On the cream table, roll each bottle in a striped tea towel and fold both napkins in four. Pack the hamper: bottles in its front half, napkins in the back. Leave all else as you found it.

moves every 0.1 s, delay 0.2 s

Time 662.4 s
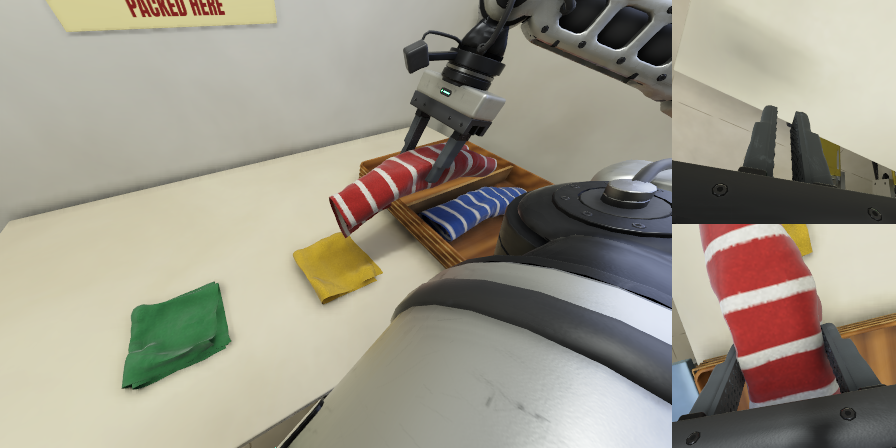C546 R539555334476597494458495590061e609521295 L394572228500600499575500566014e393525157 E457546

R531500500499500500500
R531499500
R531500500
R531500500500500499500
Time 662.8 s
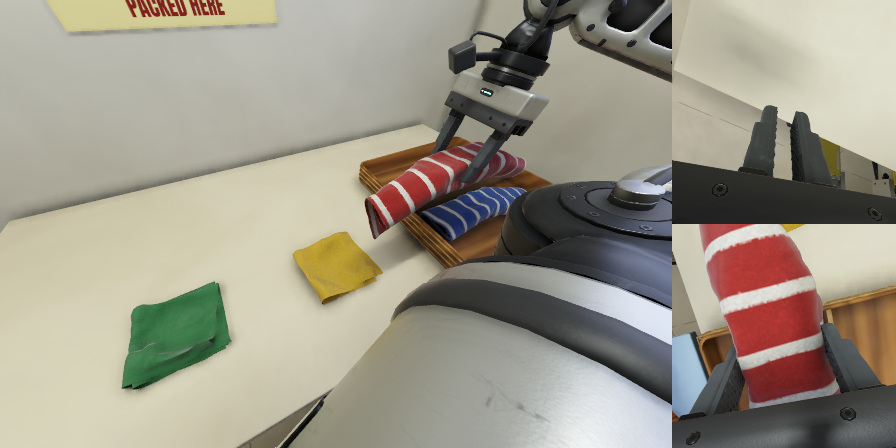C546 R553555334476597493457496590061e612521284 L394572228500600499575500566014e393525157 E457546

R531500500
R531500500499500499500
R531500500
R531500500
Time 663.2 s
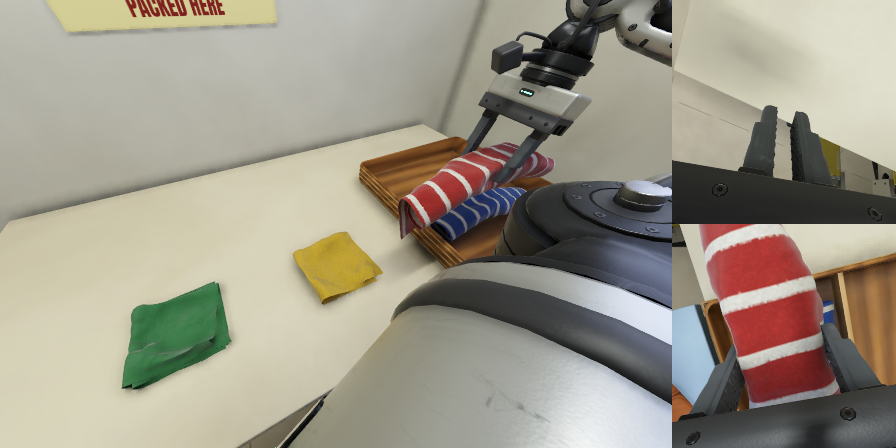C546 R567555334476597492457497590061e613521276 L394572228500600499575500566014e393525157 E457546

R531499499500500499500
R531500499499500499500
R531500500
R531500500e500496492
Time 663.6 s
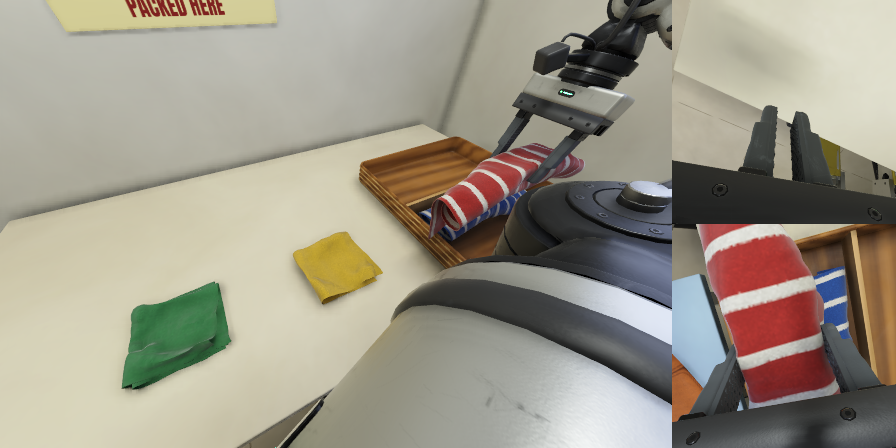C546 R580555333477597491457498590061e613522271 L394572228500600499575500566014e393525157 E457546

R531500500e498486492
R531500500499499499500e497484494
R531500500
R531501499
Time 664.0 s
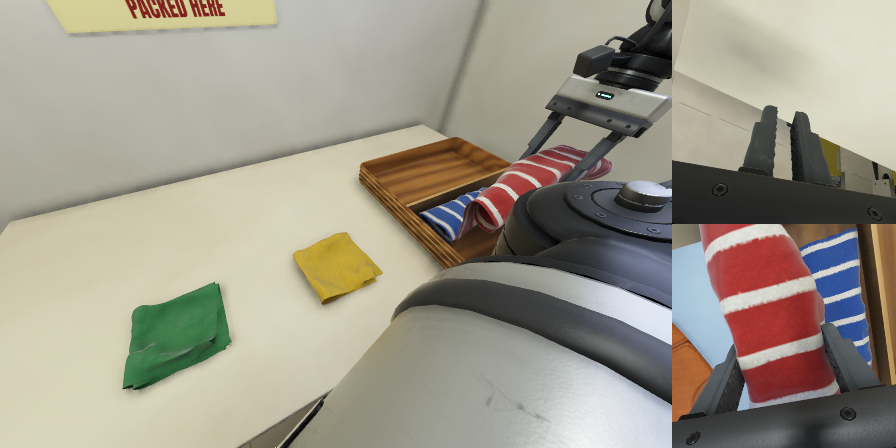C546 R594556333477597490457499590061e613518269 L394572228500600499575500566014e393526157 E457546

R530505497
R527509496
R518513495500500499500
R509516494
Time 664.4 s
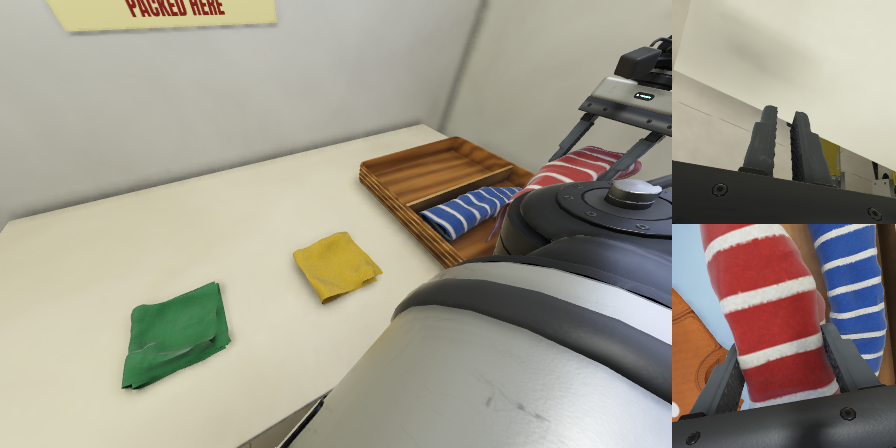C546 R608557332477597489456500590061e613518268 L394572228500600499575500566014e393525157 E457546

R504514494
R502509496
R500504498
hold
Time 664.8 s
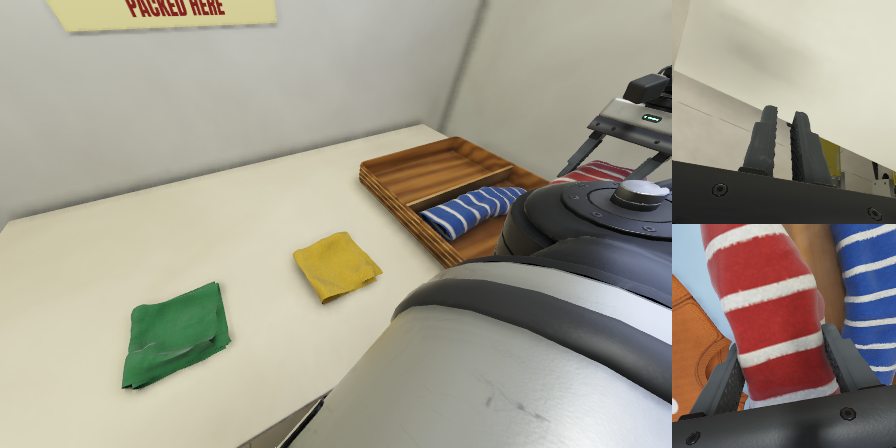C546 R612564330478597489456500590061e613520265 L394572228500600499575500566014e393525157 E457546

R500499500
hold
hold
hold
